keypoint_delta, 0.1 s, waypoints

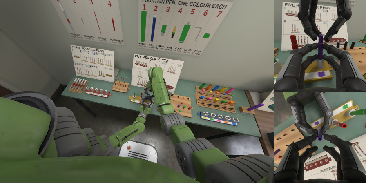R 113 739 428, 0 100 0, -77 0 64, 18, tips 18 -17 146, 18 17 146, -18 16 146, -18 -16 146. L 99 784 407, 36 2 93, 93 0 -36, 8, tips 18 13 146, 18 -12 145, -18 -12 146, -18 13 146. Base. Camera 838, 0 86 52, 100 0 0

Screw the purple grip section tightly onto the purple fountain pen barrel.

R489499505514500522487500476t500499501i500500500m500501500r500500500 L500499500494503503509503497t501494497i500508496m500508497r500493497 B500500500
